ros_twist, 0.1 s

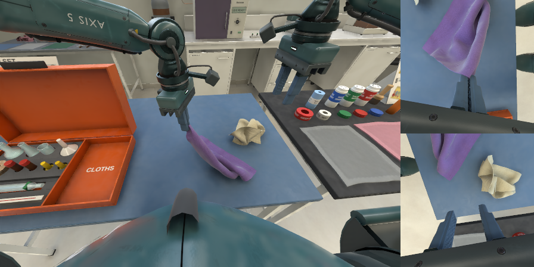R 412 -250 269, -1 -1 -100, 100 6 -1, 39. L 403 11 188, -5 -10 -99, -93 37 1, 2. Base. Head -5 46. Camera 110 -7 455, 69 -6 -72, -9 -100 0

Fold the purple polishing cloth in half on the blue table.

right_twist: {linear: {x: 0.000, y: 0.000, z: 0.000}, angular: {x: 0.00, y: 0.00, z: 0.00}}
right_gripper: {position: 0.039}
left_twist: {linear: {x: 0.003, y: 0.073, z: 0.064}, angular: {x: 0.28, y: -0.09, z: 0.25}}
left_gripper: {position: 0.000}
cmd_vel: {linear: {x: 0.000, y: 0.000}, angular: {z: 0.00}}
head: {pan: 0.00, tilt: 0.00}
